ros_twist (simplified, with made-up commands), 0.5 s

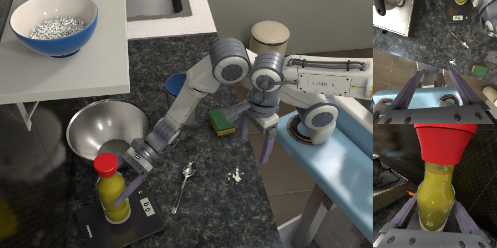R 901 -294 190, 91 25 -34, 26 -96 0, 74. L 558 -118 380, 0 0 -100, 2 -100 0, 74. Camera 997 337 1143, -32 -59 -74, -88 48 0

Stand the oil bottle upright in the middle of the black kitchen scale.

right_twist: {linear: {x: 0.016, y: -0.003, z: -0.015}, angular: {x: 0.00, y: 0.00, z: -0.03}}
right_gripper: {position: 0.069}
left_twist: {linear: {x: 0.000, y: 0.000, z: 0.000}, angular: {x: 0.00, y: 0.00, z: 0.00}}
left_gripper: {position: 0.074}
